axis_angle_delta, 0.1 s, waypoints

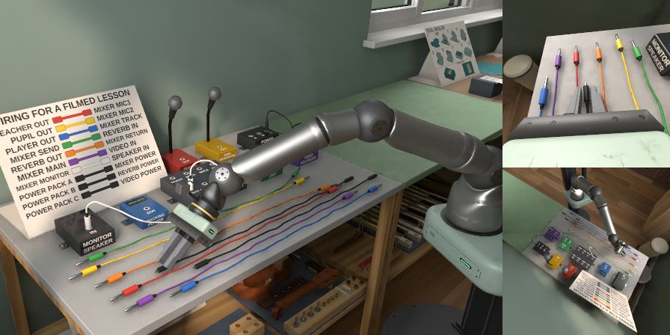R 883 30 22, 69 33 -64, 43 -90 0, 16. Base. Camera 994 938 687, -28 -86 -43, -95 30 3

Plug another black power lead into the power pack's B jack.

position: 0.1 -0.1 -0.6; rotation: 0.57 -0.59 0.57 0.6
base: 0.0 0.0 0.0
